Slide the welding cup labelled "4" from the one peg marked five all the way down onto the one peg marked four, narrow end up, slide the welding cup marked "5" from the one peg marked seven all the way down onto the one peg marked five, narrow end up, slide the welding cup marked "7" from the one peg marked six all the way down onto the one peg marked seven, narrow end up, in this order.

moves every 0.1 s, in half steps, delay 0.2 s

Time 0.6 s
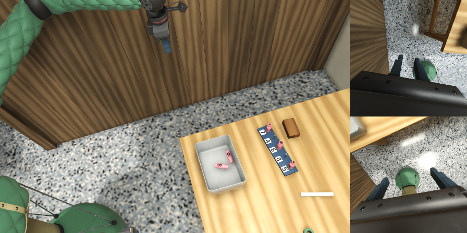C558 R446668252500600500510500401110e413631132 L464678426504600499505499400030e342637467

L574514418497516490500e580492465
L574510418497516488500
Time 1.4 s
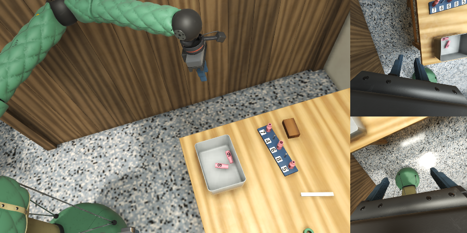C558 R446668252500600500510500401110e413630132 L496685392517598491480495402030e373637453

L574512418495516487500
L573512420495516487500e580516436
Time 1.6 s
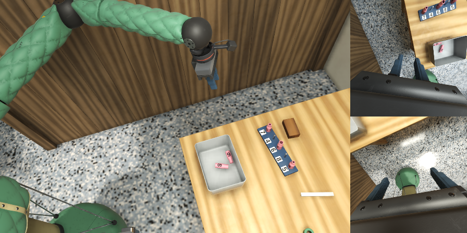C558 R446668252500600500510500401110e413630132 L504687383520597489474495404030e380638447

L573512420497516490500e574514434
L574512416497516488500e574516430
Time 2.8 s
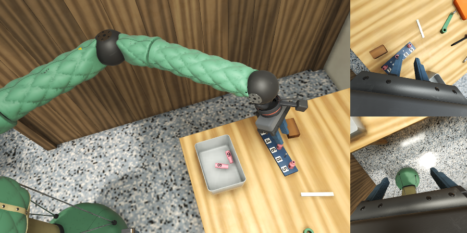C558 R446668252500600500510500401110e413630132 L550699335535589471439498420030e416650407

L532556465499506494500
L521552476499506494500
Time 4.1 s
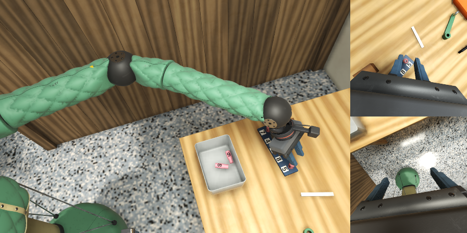C558 R446668252500600500510500401110e413630132 L559714325538586467434500425030e422660396

hold
L498504502500502500500
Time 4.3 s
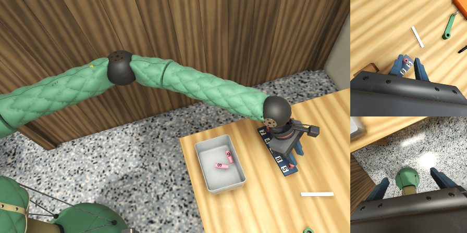C558 R446668252500600500510500401110e413630132 L559714326538586467434500425030e421659397

L498516502
L498532504
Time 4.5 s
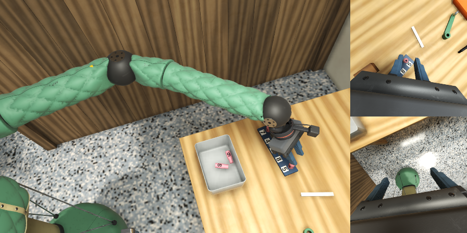C558 R446668252500600500510500401110e413630132 L559714326538586467434500425030e421660397

L500542504
L500538504500500500500
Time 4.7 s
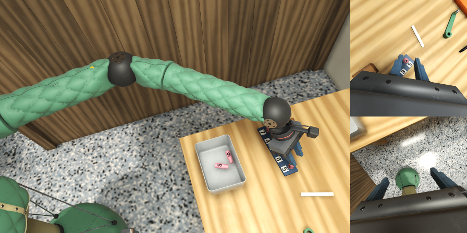C558 R446668252500600500510500401110e413630132 L559718326537587467433500425030e421662396

L498530502500500500476
L498514502
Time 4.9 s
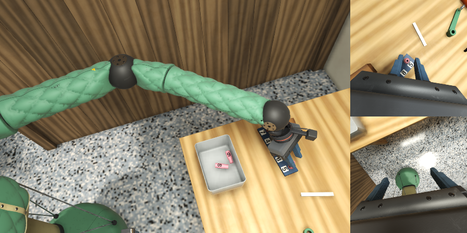C558 R446668252500600500510500401110e413630132 L559723326537587467433500425030e421664395

L498504502
hold
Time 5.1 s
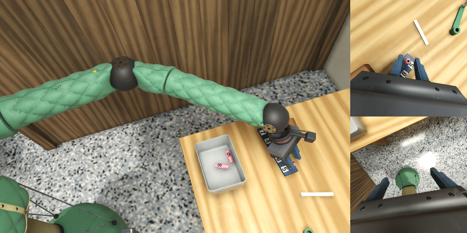C558 R446668252500600500510500401110e413630132 L559725326537587467433500425029e421665395

hold
hold
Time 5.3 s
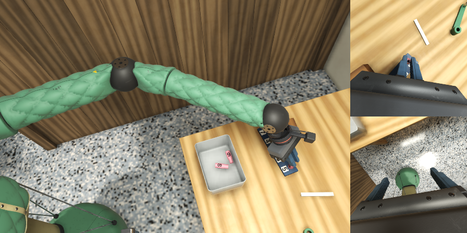C558 R446668252500600500510500401110e413630132 L559725326537587467433500425010e421666395

hold
L496498502500500500504
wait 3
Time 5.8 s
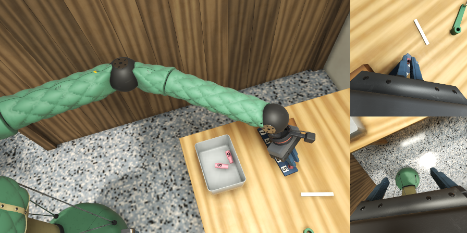C558 R446668252500600500510500401110e413630132 L559725326538586467433500425010e421666395

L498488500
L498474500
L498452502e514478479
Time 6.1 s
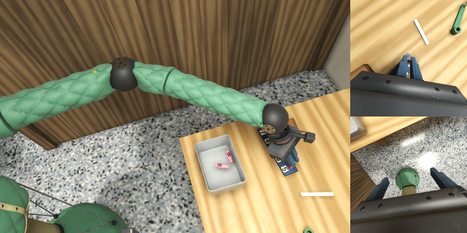C558 R446668252500600500510500401110e413630132 L559725326537586467433500425010e421666395

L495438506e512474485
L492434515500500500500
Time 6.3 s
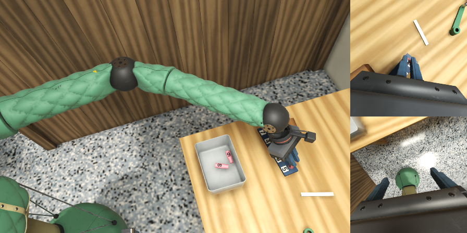C558 R446668252500600500510500401110e413630132 L559722326537587467433500425010e422663396

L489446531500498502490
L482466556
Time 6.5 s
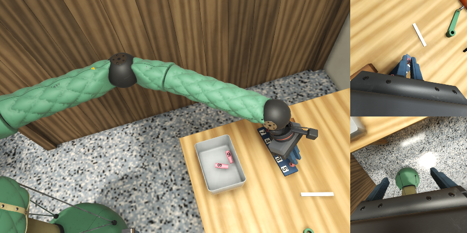C558 R446668252500600500510500401110e413630132 L559716327537587467433500425010e421660397

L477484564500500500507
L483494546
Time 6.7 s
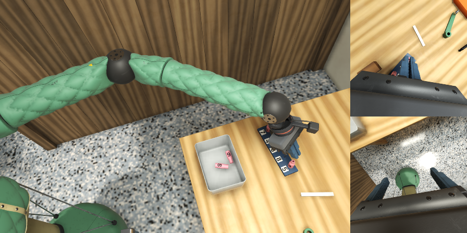C558 R446668252500600500510500401110e413630132 L558711330537587467434500425000e419658401

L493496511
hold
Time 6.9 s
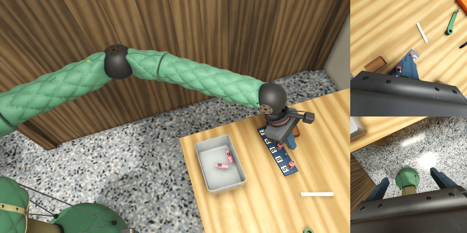C558 R446668252500600500510500401110e413630132 L555710337537587467434500425004e417658405

R498498498 L496498498500500500526
L499504494
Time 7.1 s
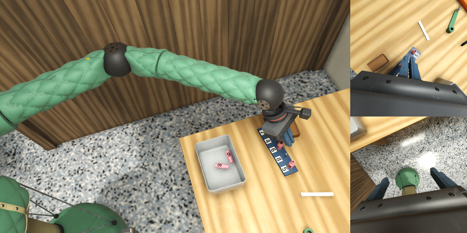C558 R446668252500600500510500401110e413630131 L555710337537587467434500425004e417658405

R496496504 L502512486
L508526467
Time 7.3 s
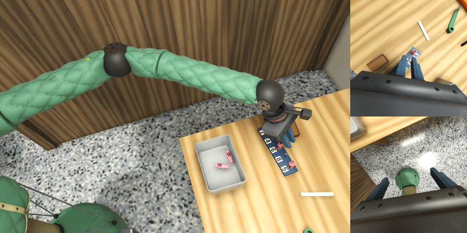C558 R446668251500600500510500401110e413630131 L555710337537587467434500425030e417659405

L513538457
L513538455
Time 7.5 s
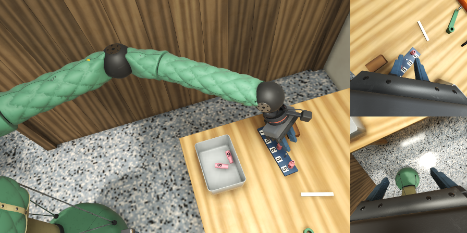C558 R446668252500600500510500401110e413630132 L556712335537587467434500425030e418660402

L510526467500500498500
L502512480
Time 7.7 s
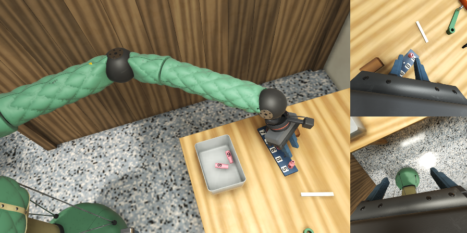C558 R446668252500600500510500401110e413630132 L558717330537587467434499425030e421663398

L499504494
hold
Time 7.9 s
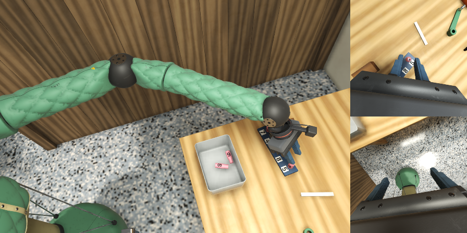C558 R446668252500600500510500401110e413630132 L559720327537587467434500425030e421664396

hold
R500498502
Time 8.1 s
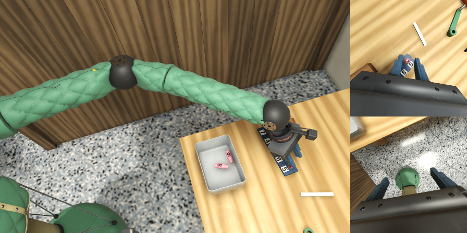C558 R446668252500600500510500401110e413630132 L559720326537587467434500425030e421664396

hold
L498498502
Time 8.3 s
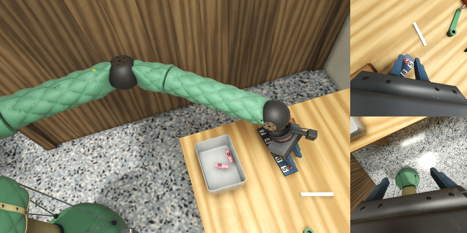C558 R446668252500600500510500401110e413630132 L559720326537587467434500425030e421664396

L498504500
L498512500
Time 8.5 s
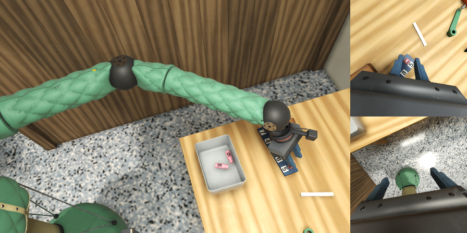C558 R446668252500600500510500401110e413630132 L559720326537587467434500425030e421664395

L498518500e509514473
L500518500500500500470
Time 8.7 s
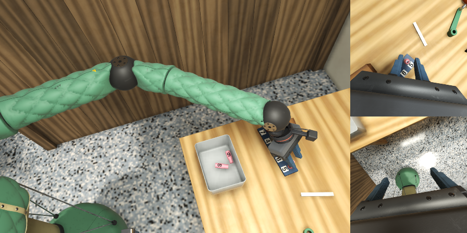C558 R446668252500600500510500401110e413630132 L559721326537587467434500425030e422664395

L500510500
hold
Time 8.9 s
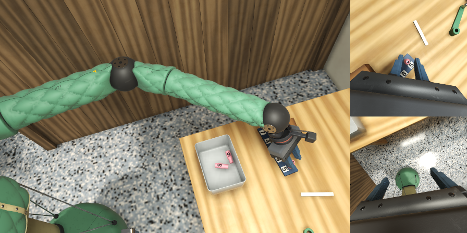C558 R446668252500600500510500401110e413630132 L559724326537587467434500425030e422665394

L496498502
hold
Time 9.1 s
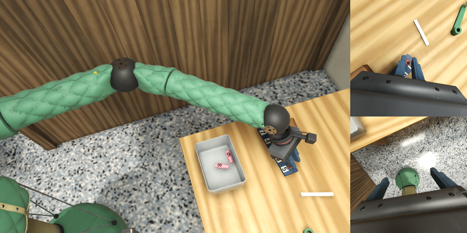C558 R446668252500600500510500401110e413630132 L559725326537587467434500425010e422666394

L498498502
hold
